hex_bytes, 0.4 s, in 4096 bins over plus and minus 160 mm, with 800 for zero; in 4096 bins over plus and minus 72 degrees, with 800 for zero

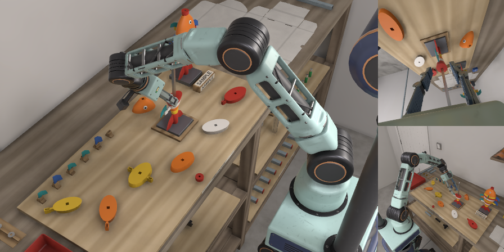R -78 947 1090, 33 79 52, -84 -1 55, 55. Base. Camera 1121, 0 70 71, 100 0 0

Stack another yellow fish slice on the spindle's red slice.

B7888063586994D89A991800800800
